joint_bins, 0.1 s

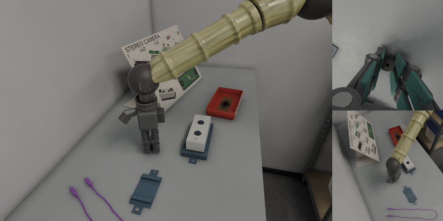R joints 115 9 43 68 -47 -66 9, 915 -20 22, 0 -1 -100, 49 -87 0, 21. Torso joints 488. Camera 609 433 498, 40 -74 -54, -89 -45 -5

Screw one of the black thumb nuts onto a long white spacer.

129 129 128 129 127 128 126 35 128
